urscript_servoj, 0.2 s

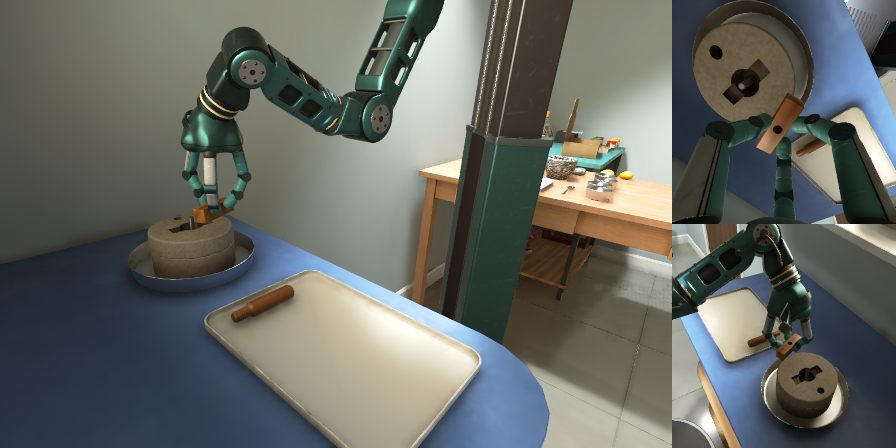R joints -47 23 94 -37 -95 -127, 436 281 142, 2 -1 -100, -96 29 -2, 24, tips 0 -25 153, 16 9 151, -15 9 151. Torso joints 747. Base. Camera 189 869 347, 6 -93 -36, -100 -8 3
servoj([-0.8204, 0.4047, 1.6440, -0.6381, -1.6599, -2.2165])
rq_move(213)
set_thumb([0.000, -0.025, 0.153])
set_index([0.016, 0.009, 0.151])
set_middle([-0.015, 0.009, 0.151])
set_torso([0.747])
set_base([0.000, 0.000, 0.0000])

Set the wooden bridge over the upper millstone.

servoj([-0.7764, 0.4644, 1.5419, -0.7018, -1.6822, -2.1074])
rq_move(239)
set_thumb([0.000, -0.012, 0.149])
set_index([0.011, 0.003, 0.148])
set_middle([-0.010, 0.004, 0.148])
